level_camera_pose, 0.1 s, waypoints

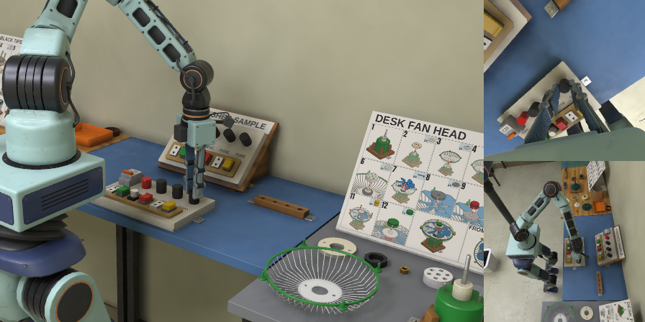R -85 641 1508, 0 100 0, 52 0 -85, 24. Base. Camera 704, 2 35 94, 100 -5 0
R479660627500600500552500415024 B500500500

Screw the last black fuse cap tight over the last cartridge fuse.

R479660627500600500553500415042
